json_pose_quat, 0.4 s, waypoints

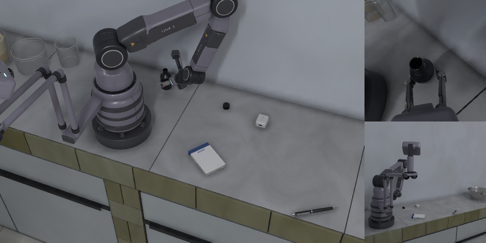R 67 219 52, -70 33 -64, 42 91 2, 40. Camera 698 -1028 1290, -29 63 -72, 92 39 -3
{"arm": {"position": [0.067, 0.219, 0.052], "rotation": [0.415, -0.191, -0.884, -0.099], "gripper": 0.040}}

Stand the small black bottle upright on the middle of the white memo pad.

{"arm": {"position": [0.177, 0.110, 0.069], "rotation": [0.458, -0.054, -0.874, -0.152], "gripper": 0.034}}
